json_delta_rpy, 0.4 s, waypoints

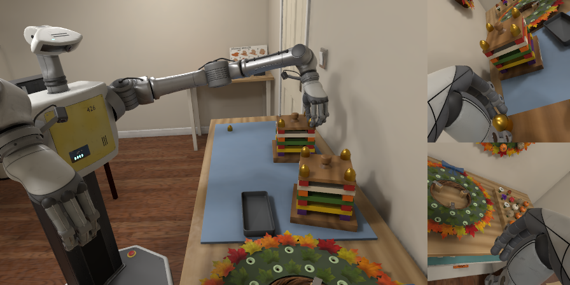R 544 -341 260, 0 0 -100, 98 -17 0, 30, tips 15 28 134, 25 73 135, 7 74 135, -11 74 132. L 773 475 170, 0 0 -100, -60 80 0, 25, tips 15 -30 134, 25 -71 135, 6 -71 135, -11 -67 132. Base. Camera 928 -536 558, -46 79 -42, 88 47 -8

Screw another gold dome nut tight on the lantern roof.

{"right": {"position": {"x": 0.2, "y": -0.5, "z": -0.3}, "thumb": {"thumb_x": -0.1, "thumb_y": 0.1, "thumb_z": 0.0}, "index": {"index_x": 0.0, "index_y": -0.1, "index_z": 0.0}}, "left": {"position": {"x": 0.1, "y": -0.4, "z": 0.2}, "rotation": {"roll": 0.0, "pitch": 0.1, "yaw": 3.2}, "grip": 0.34, "thumb": {"thumb_x": -1.0, "thumb_y": 5.7, "thumb_z": 0.1}, "index": {"index_x": 0.0, "index_y": -5.7, "index_z": 0.0}, "middle": {"middle_x": 0.0, "middle_y": -4.8, "middle_z": 0.0}, "ring": {"ring_x": 0.0, "ring_y": -9.8, "ring_z": 0.0}}}
